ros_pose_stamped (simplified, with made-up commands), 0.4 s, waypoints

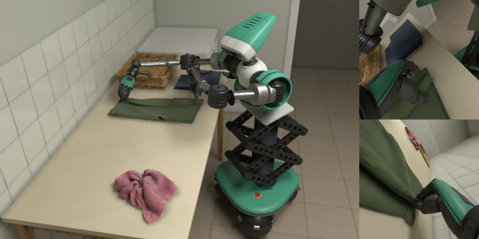R 724 -354 42, 44 13 -89, 34 89 30, 1, tips 15 36 126, 20 53 126, 2 51 127, -13 47 122, -27 49 109. L 328 -190 48, 9 12 -99, 54 83 15, 72, tips 15 -3 124, 21 -90 125, 4 -91 125, -12 -91 122, -27 -91 109. Base. Camera 1066 1572 1046, -28 -81 -52, -93 35 -4
right_pose: {position: {x: 0.7237, y: -0.3539, z: 0.0420}, orientation: {x: 0.202, y: 0.951, z: 0.112, w: 0.205}}
right_gripper: {position: 0.0011}
right_thumb: {thumb_x: 0.0145, thumb_y: 0.0358, thumb_z: 0.1257}
right_index: {index_x: 0.0197, index_y: 0.0529, index_z: 0.1263}
right_middle: {middle_x: 0.0023, middle_y: 0.0510, middle_z: 0.1274}
right_ring: {ring_x: -0.0128, ring_y: 0.0468, ring_z: 0.1216}
right_little: {little_x: -0.0272, little_y: 0.0491, little_z: 0.1092}
left_pose: {position: {x: 0.3284, y: -0.1900, z: 0.0477}, orientation: {x: 0.283, y: 0.956, z: 0.071, w: 0.026}}
left_gripper: {position: 0.0725}
left_thumb: {thumb_x: 0.0147, thumb_y: -0.0029, thumb_z: 0.1244}
left_index: {index_x: 0.0211, index_y: -0.0903, index_z: 0.1253}
left_middle: {middle_x: 0.0042, middle_y: -0.0906, middle_z: 0.1254}
left_ring: {ring_x: -0.0124, ring_y: -0.0909, ring_z: 0.1216}
left_little: {little_x: -0.0272, little_y: -0.0908, little_z: 0.1086}
base: {forward: 0.0000, left: 0.0000, turn_left: 0.000}

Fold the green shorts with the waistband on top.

right_pose: {position: {x: 0.7235, y: -0.3540, z: 0.0421}, orientation: {x: 0.202, y: 0.951, z: 0.112, w: 0.205}}
right_gripper: {position: 0.0000}
right_thumb: {thumb_x: 0.0176, thumb_y: 0.0621, thumb_z: 0.1156}
right_index: {index_x: 0.0199, index_y: 0.0383, index_z: 0.1203}
right_middle: {middle_x: 0.0044, middle_y: 0.0407, middle_z: 0.1222}
right_ring: {ring_x: -0.0127, ring_y: 0.0474, ring_z: 0.1215}
right_little: {little_x: -0.0271, little_y: 0.0493, little_z: 0.1092}
left_pose: {position: {x: 0.3358, y: -0.1888, z: 0.0424}, orientation: {x: 0.283, y: 0.959, z: -0.013, w: 0.003}}
left_gripper: {position: 0.0722}
left_thumb: {thumb_x: 0.0149, thumb_y: -0.0033, thumb_z: 0.1243}
left_index: {index_x: 0.0210, index_y: -0.0905, index_z: 0.1253}
left_middle: {middle_x: 0.0043, middle_y: -0.0908, middle_z: 0.1254}
left_little: {little_x: -0.0275, little_y: -0.0927, little_z: 0.1085}
